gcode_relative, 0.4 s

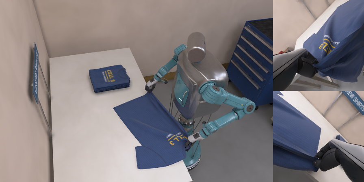R 278 -253 853, 0 0 -100, 100 2 0, 0, tips 15 38 124, 21 53 126, 3 52 124. L 146 320 824, 1 -1 -100, -100 0 -1, 0, tips 2 -56 116, 21 -45 124, 6 -71 132. Base. Camera 824 1092 2258, -21 -68 -70, -96 26 4

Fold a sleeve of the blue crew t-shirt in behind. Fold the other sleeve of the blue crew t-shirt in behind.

T2 G91 G1 X-0.8 Y-0.2 Z-0.6
T2 M100 (thumb) -0.3 0.9 -0.2
